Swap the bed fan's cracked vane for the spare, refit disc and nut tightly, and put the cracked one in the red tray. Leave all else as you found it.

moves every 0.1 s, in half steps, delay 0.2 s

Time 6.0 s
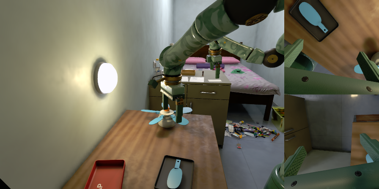C520 R613568518521591536511534407110e659542461 L527584405500600500473500596110e555492349

R546444568548426422500e550516502
R536432568547430417500e550514502
R523424561546436413500e551510503
R510416551546440407500e549508504
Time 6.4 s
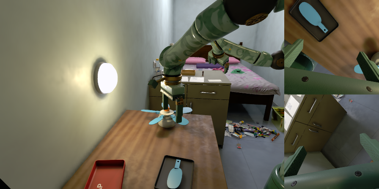C520 R622557532531555577575535444110e670545461 L527584405500600500473500596110e555492349

R493410536547446402500e551506506
R473408521551450396500e549504507
R453412502555452393500e549502507
R435420482558454390500e549500507
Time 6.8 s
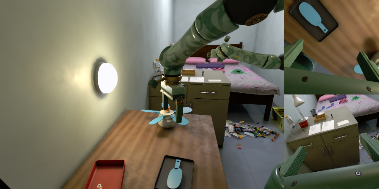C520 R621539539517506598597481485110e680547463 L527584405500600500473500596110e555492349

R419434462561460390500e544498511
R404450443568464390500e540496515
R394470423576464389500e535494518
R383486401584464390500e530490525
